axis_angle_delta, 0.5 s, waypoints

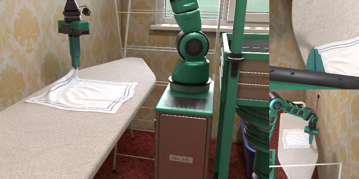R 687 138 902, -1 0 -100, -91 41 1, 1. Camera 172 1146 1171, 25 -91 -32, -96 -26 0

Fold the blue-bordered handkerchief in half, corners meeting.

position: -7.4 0.0 2.7; rotation: -0.02 0.07 1.00 21.4; gripper: 0.0
